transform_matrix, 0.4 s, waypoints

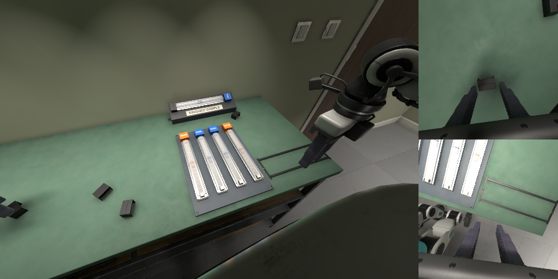R 259 -400 153, 0 0 -100, 8 -100 0, 38. L 532 452 56, 0 0 -100, -80 -60 0, 53. Base. Head -24 46. Camera 144 -33 498, 64 -28 -72, -40 -91 0
right matrix: 0.996 0.084 0.003 0.259 0.084 -0.996 0.001 -0.400 0.003 -0.001 -1.000 0.153; gripper: 0.038
left matrix: 0.598 -0.801 0.001 0.532 -0.801 -0.598 -0.002 0.452 0.003 0.000 -1.000 0.056; gripper: 0.053
base: 0.000 0.000 0.000
head: -0.417 0.802

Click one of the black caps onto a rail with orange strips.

left matrix: 0.610 -0.792 0.002 0.535 -0.792 -0.610 -0.002 0.455 0.003 0.000 -1.000 0.022
head: -0.424 0.802
